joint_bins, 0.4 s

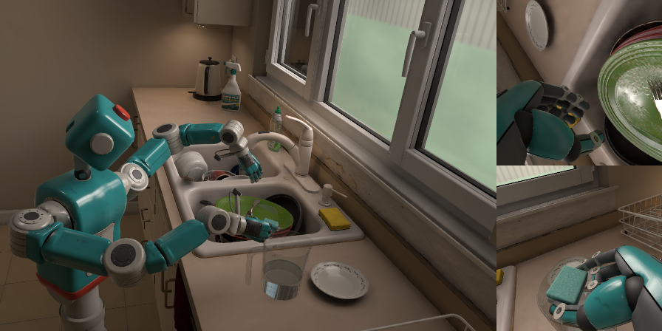R joints 86 -8 -63 62 -133 42 -85, 443 199 193, 2 90 -43, 100 -2 1, 21, tips 10 10 82, 10 52 82, 4 29 44, -6 27 39, -14 27 35. L joints 51 108 -33 93 -88 75 136, 259 461 165, -8 58 -81, -87 36 34, 22, tips 10 -15 82, 14 -47 83, 3 -47 83, -8 -47 80, -19 -49 72. Torso joints 360. Camera 774 -668 768, -38 83 -41, 88 46 9

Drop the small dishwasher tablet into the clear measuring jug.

143 101 103 61 147 91 129 21 128 128 128 128 128 128 128 128 128 128 128 128 128 128 128 134 131 98 116 138 104 167 88 128 128 128 128 128 128 128 128 128 128 128 128 128 128 128 127
